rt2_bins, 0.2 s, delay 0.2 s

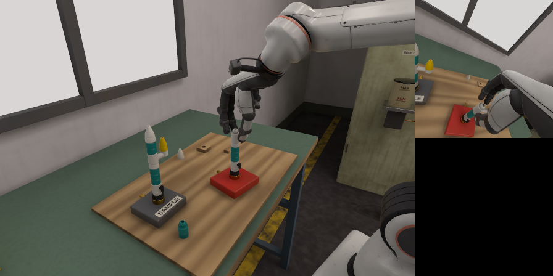R 469 67 1009, 6 0 -100, 97 -25 6, 36, tips 22 38 177, 34 95 178, 9 95 178, -14 58 90, -31 57 80. Camera 34 520 1290, 70 -57 -43, -64 -77 -2

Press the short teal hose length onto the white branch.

0 134 154 135 128 131 111 174 128 128 128 128 128 128 128 128 128 128 127 129 128 128 129
